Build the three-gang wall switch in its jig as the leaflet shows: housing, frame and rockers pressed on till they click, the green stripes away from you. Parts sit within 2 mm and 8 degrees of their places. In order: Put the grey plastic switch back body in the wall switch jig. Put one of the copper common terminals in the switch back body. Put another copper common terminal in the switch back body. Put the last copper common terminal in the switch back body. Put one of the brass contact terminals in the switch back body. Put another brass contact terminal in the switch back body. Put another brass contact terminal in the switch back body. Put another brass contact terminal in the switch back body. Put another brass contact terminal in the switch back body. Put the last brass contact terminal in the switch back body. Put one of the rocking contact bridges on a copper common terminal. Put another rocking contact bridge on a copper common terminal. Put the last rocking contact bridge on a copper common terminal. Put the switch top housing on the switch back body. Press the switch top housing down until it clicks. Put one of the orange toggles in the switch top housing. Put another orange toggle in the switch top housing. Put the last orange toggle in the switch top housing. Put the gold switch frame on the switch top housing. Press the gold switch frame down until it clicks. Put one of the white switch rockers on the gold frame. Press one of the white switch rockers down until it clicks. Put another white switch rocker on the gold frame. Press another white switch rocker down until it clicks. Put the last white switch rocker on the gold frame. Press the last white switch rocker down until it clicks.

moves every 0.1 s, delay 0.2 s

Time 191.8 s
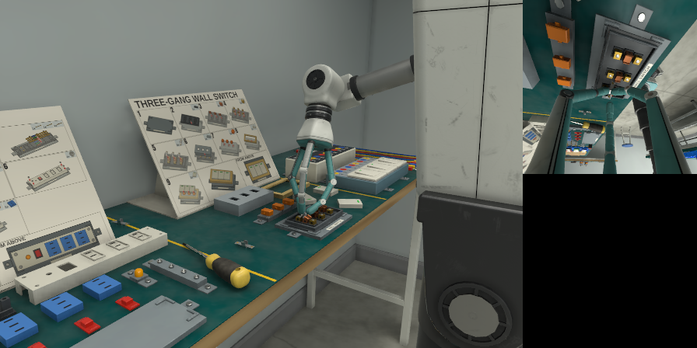C515 R528575463485590459566478428016t500493699i505506698m476514700e616483455

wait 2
R500494498
R500490498
R500487499
R500486499
R500487499
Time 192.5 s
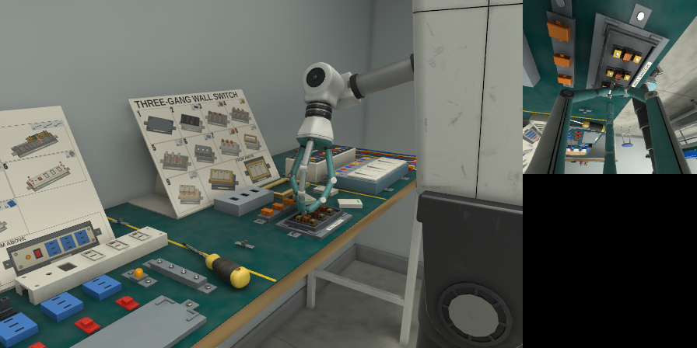C515 R528573463485590459566478428016t500493699i505506698m476514700e616482455

R499488499
R500491499
hold
hold
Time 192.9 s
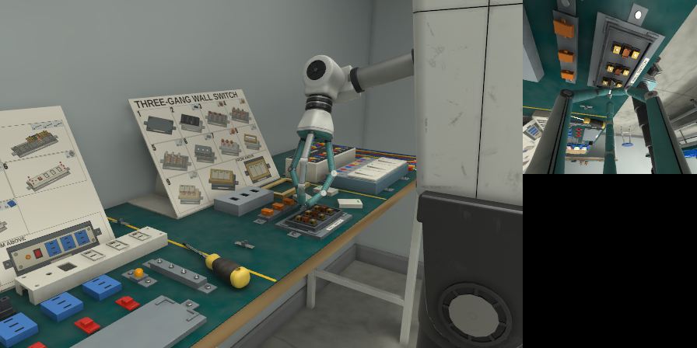C515 R528569463485590459566478428016t500493699i505506698m476514700e617481455

hold
R500499498
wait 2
R498499495
R495499490501501501500
R492499484503501502500
